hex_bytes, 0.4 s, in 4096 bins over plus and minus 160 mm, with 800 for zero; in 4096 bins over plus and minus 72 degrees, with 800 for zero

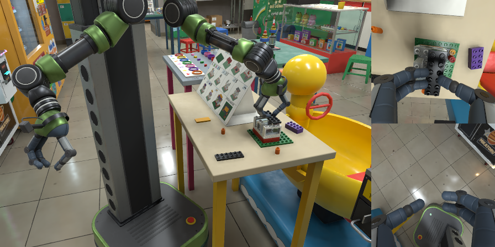R -367 422 575, -9 91 -41, -95 4 30, 30, tips 0 -24 130, 12 23 131, -12 23 131. L 298 452 904, 0 100 0, 97 0 23, 14, tips 0 16 129, 12 -15 131, -12 -16 130. Base. Camera 542, -2 46 89, 100 3 0

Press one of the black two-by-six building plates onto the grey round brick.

800800800800800800C2E800800800800800800800800800806823867800800800FFF800800800800800800800800800800800800
